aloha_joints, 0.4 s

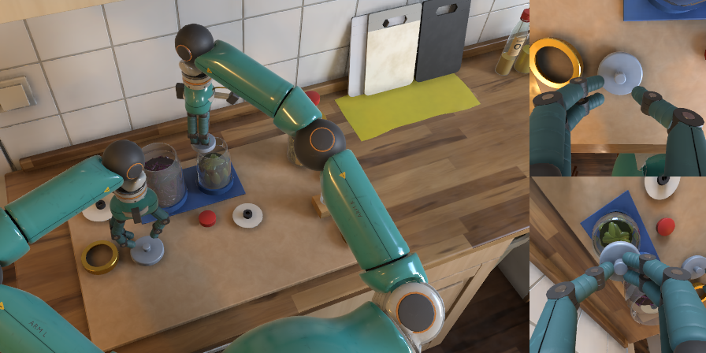R joints 148 29 -92 35 -63 106 66, 617 -30 174, -2 1 -100, -89 46 2, 9, tips 0 -12 146, 12 14 147, -12 14 146. L joints 142 71 -88 109 -66 91 -27, 470 155 80, 0 2 -100, -7 -100 -2, 31, tips 0 25 145, 12 -23 147, -12 -23 147. Torso joints 326. Base. Camera -185 160 1021, 59 -25 -77, -37 -93 2
[2.475, 1.239, -1.539, 1.906, -1.148, 1.592, -0.466, 0.25, 0.000, 0.025, 0.145, 0.012, -0.023, 0.147, -0.012, -0.023, 0.147, 2.585, 0.505, -1.611, 0.603, -1.096, 1.857, 1.158, 0.07, 0.000, -0.012, 0.146, 0.012, 0.014, 0.147, -0.012, 0.014, 0.146, 0.326, 0.000, 0.000, 0.000]

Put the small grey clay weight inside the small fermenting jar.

[2.475, 1.238, -1.539, 1.906, -1.148, 1.592, -0.466, 0.24, 0.000, 0.025, 0.145, 0.012, -0.023, 0.146, -0.012, -0.023, 0.146, 2.577, 0.558, -1.609, 0.691, -1.093, 1.834, 1.187, 0.00, 0.000, -0.009, 0.145, 0.012, 0.010, 0.146, -0.012, 0.011, 0.146, 0.326, 0.000, 0.000, 0.000]
